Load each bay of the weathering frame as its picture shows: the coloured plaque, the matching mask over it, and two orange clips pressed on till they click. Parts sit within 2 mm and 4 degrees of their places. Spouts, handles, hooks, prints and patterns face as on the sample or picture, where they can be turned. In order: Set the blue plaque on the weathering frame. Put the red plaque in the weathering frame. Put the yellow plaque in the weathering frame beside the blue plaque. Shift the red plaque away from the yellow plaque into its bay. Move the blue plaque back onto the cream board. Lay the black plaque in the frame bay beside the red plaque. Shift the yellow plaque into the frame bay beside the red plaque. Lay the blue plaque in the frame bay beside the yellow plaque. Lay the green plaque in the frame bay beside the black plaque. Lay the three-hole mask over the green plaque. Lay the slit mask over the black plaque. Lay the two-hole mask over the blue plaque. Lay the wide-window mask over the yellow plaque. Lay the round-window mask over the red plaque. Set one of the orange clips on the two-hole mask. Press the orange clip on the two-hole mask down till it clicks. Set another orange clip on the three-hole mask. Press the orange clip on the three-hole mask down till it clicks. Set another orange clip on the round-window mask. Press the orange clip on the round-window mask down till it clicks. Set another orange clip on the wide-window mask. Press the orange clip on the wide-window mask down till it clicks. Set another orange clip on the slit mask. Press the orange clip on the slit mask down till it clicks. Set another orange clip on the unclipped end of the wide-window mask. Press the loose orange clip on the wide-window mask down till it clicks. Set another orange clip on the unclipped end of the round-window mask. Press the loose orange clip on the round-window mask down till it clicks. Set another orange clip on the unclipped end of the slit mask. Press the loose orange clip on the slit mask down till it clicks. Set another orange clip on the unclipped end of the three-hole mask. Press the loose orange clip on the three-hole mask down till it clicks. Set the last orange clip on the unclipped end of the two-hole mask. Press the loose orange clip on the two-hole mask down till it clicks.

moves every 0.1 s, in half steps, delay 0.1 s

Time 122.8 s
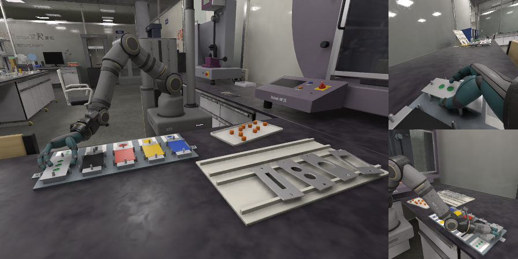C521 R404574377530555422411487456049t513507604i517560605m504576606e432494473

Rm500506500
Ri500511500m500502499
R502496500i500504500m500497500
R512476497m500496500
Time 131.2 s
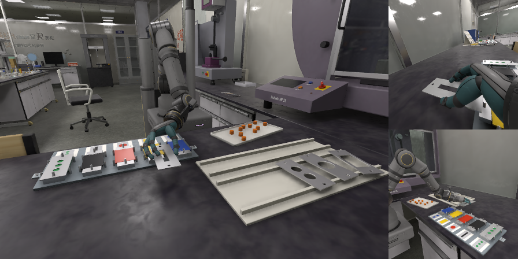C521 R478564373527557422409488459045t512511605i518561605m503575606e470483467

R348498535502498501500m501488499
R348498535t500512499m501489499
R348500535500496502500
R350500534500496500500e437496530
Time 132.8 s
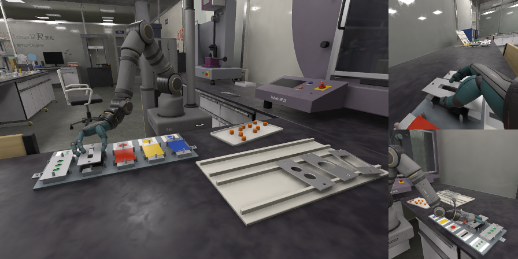C521 R425568386530557424411488456044t513511605i518561605m503575606e447482476

hold
Rt499511499
R501500498m501487499
Rt499512499i500499500
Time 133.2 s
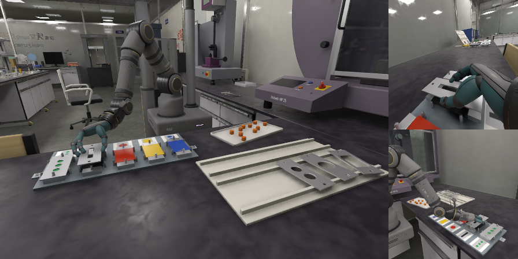C521 R425568386530557424411488456045t513511604i518561605m503575606e447482476

hold
Rt500513498m500488498
hold
hold
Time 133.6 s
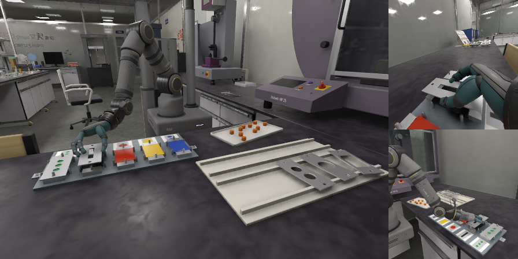C521 R425568385530557424411488456044t513511605i518561605m504575606e447482476

Rt500512499m500489499
hold
hold
R502502501500500502500
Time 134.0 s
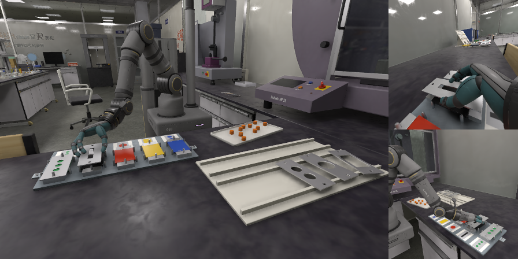C521 R425568385530557424411488456044t513511605i518560605m503575606e447482476

R504504501t500510499i500501500
R504506501499502502500
R502508501m501489498
R502510500m501488498
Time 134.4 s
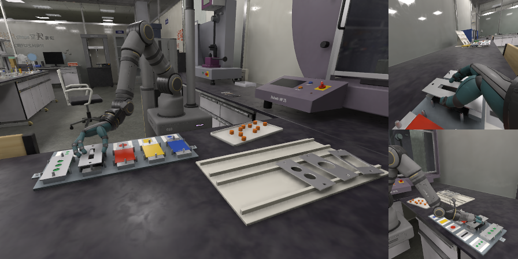C521 R425569386529557423411487457045t513511605i518561605m503575606e447482476

R500510500500500500500t499512499m501487498
Ri500499500
R500504500t499513498
hold
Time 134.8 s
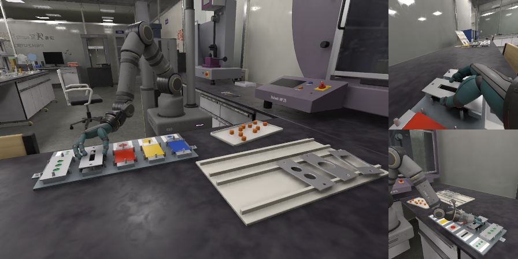C521 R425570386529557423411487457045t513511605i518561605m503575606e446483475

hold
Rt500512499i500501500m501490499
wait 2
R500504500m501488498
R500508498
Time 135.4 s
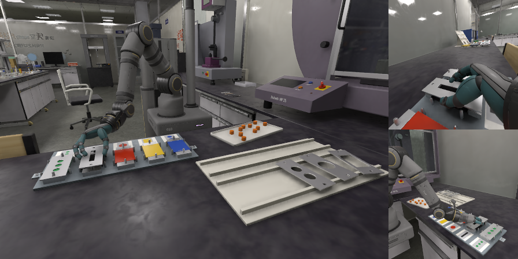C521 R425570386529557423411487457045t513511605i518561605m503575606e446483475

R500512498
R500514498
R502514500
R502512500
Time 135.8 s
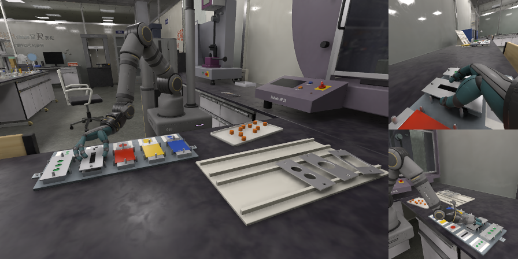C521 R425572386529557423411487457045t513511605i518561605m504575606e446484474

hold
hold
hold
Rt500510499i500499500m500491499
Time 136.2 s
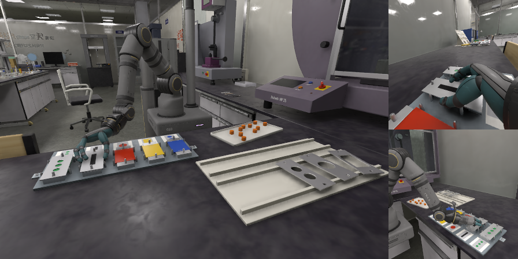C521 R426573386529557423411487457045t513511605i518561605m504575606e445485473

Rt500503500i500499500m500497500
R500500500t500499500i500501500m500501500
Rt500498500i500502500m500501500
Rt500498500i500503500m500502500
Rt500498500i500504500m500502500
Rt500494500i500508500m500506500
Rt500491500i500515501m500508500
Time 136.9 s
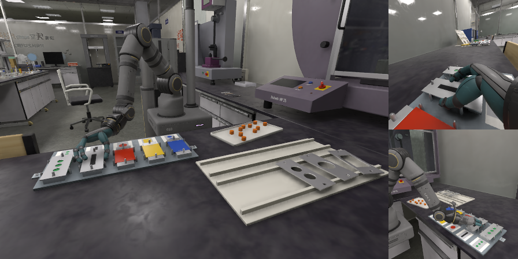C521 R426573386529557423411487457050t513508605i518564605m504578606e445485473

Rm500505500
Rm500501500
R501496498m500497499
R511476495i500501499m500496499
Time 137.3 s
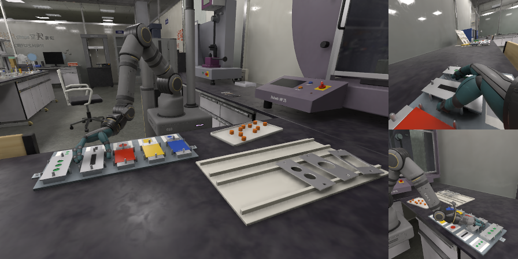C521 R426573386529557423411487457069t513500605i518578606m504584606e445485473

R528456487m500496500
R563450472
R598460456500498500500
R624476443500496500500
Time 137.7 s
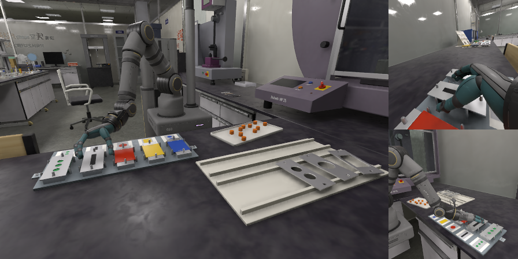C521 R429568384529557423411487457068t513499605i518579605m504580605e449482475

R635488439
R639494436500496500500
R639498438502496500500
R632498441502496500500
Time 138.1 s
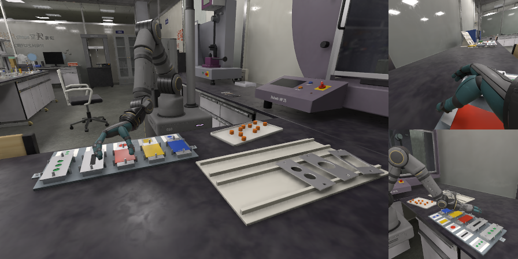C521 R449565375530557424412487455067t513499605i518579605m504579606e457482471

R617498449
R582498466500496498500
R547500480500498498500
hold
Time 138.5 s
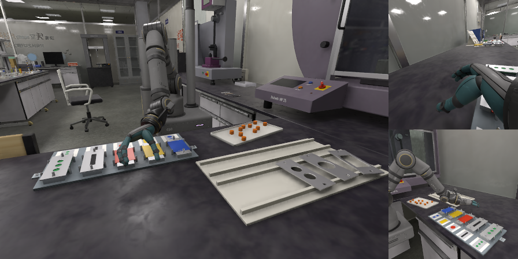C521 R468565366532558425412487453067t513499605i518579605m504579606e464485465

hold
hold
hold
hold
B500507500
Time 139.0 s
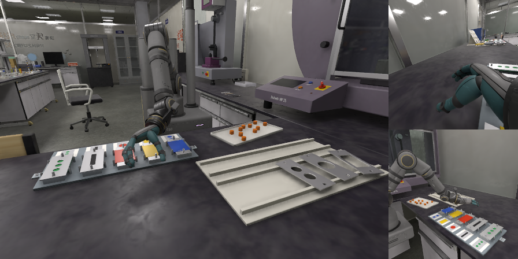C521 R470565366532557425413488453067t513499605i518579605m504579606e465485465

B501518500
B501532500
R504498501 B501544500
B501554500
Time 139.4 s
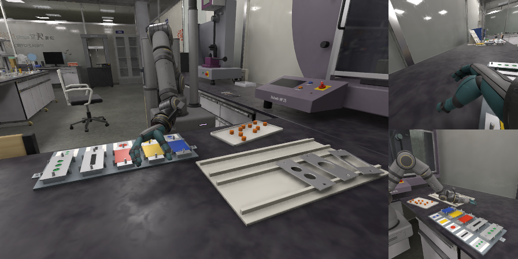C521 R476565368532557425413488453067t513499605i518579605m504579606e471485467

B502560500
B502563499
B502563499
B502560500
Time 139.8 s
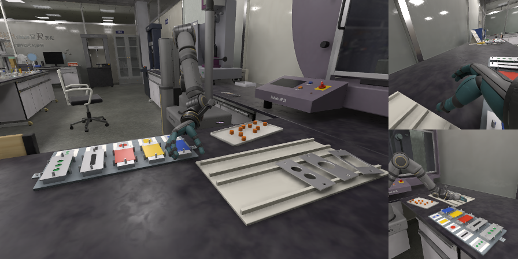C521 R500565376532557425413488453067t513499605i518579605m504579606e494485475

B502555500
B501546500
B501535500
B501523500
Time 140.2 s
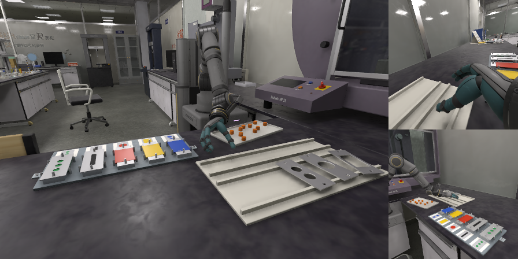C521 R522565384532557425413487453067t513499605i518579605m504579606e517485483

hold
hold
hold
hold
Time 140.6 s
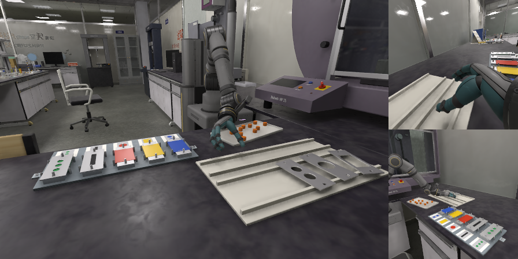C521 R527565386532557425412488453067t513499605i518579605m504579606e522485485

hold
hold
hold
R528500487
R557498474500498500500
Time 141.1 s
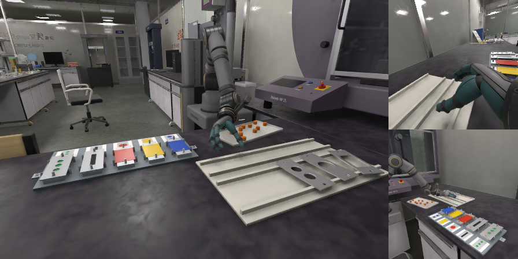C521 R527565386532557425413488453067t513499605i518579605m504579606e522485485

R593498459
R617498447500496500500
R632498441
R639498437500496500500
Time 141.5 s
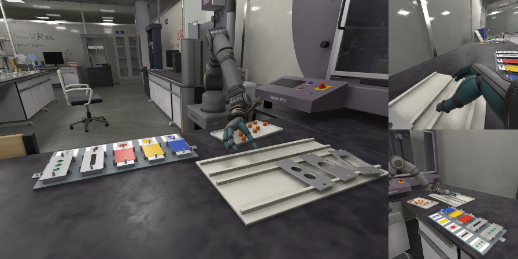C521 R539565381533557425413488452067t513499605i518579605m504579606e527488482

R640500439500496500500
R634504441500496500500
R613510450
R588516462
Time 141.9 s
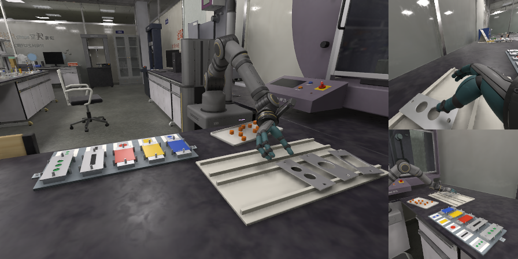C521 R560565371534558426414487451067t513499605i518579605m504579606e536497475

R552520477
R526520490
R509516496
hold
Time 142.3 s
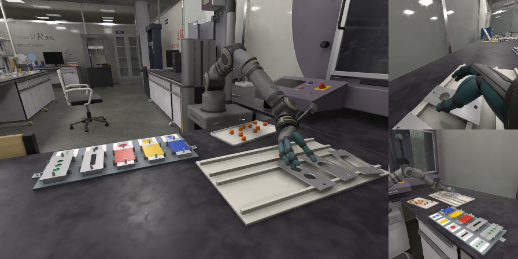C521 R572568366535558426414487450067t513499605i518579605m504579606e542504471

hold
hold
hold
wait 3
R498512500500498498500
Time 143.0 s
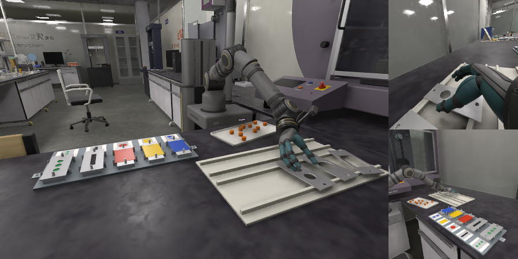C521 R572569366535557426414487450067t513499605i518579605m504579606e542505471

R499524502
R498532500
R498528500
R498520500
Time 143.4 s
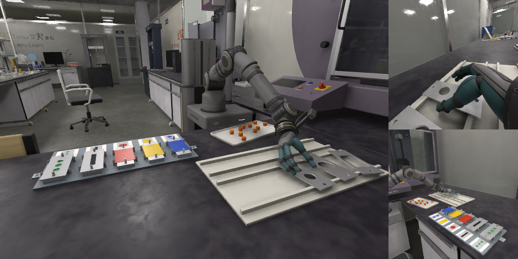C521 R572572366536557426415488449067t513499605i518579605m504579606e542506470

hold
hold
hold
hold
Rt500501500i500496501m500498500
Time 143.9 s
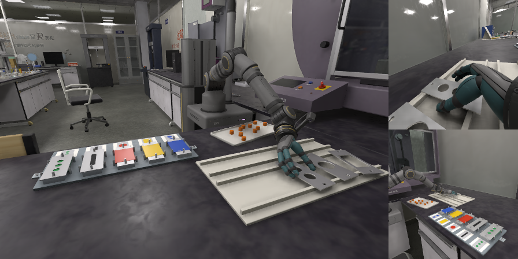C521 R572574366536557426415488449067t513499605i518579605m504579606e542508469

Rt500507500i500490501m500492500
Rt500511500i500488501m500488500
Rt500510500i500491500
Rt500504500i500498500m500495500
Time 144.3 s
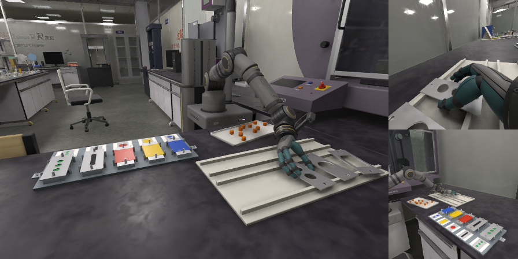C521 R572574366536557426415488449053t513505605i518569606m504572606e542508469

Rt500501500i500501499m500499499
Rt500506500i500498499m500497499
Rt500512500i500494499m500495499
R498494500t500514499i500493499m500494499
R495474503t500513499i500494500m500492499
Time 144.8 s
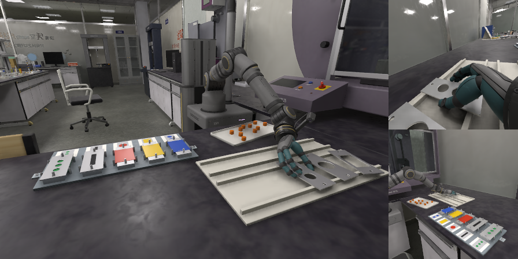C521 R572574366536557426415488449049t513507605i518564605m504572605e542508469

R482452509t500512499i500496500m500490499
R450442524i500496500m500487499
R418450543500502500500t499512498m500487498
R390466556e442424543
